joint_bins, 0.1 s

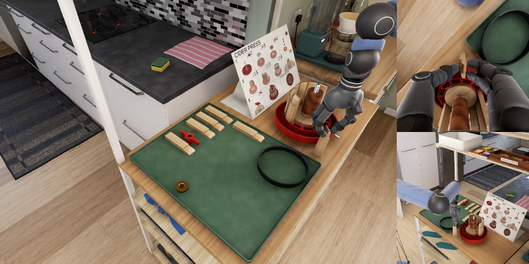R joints 87 66 -103 119 -77 -9 83, 596 -418 135, 0 0 -100, 52 85 0, 18, tips 0 -21 177, 15 19 178, -15 19 178. Torso joints 898. Base. Camera 295 295 736, 61 -38 -69, -53 -85 -1

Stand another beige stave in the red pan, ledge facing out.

128 128 128 128 128 128 128 14 128 128 128 128 128 128 128 128 128 128 128 128 128
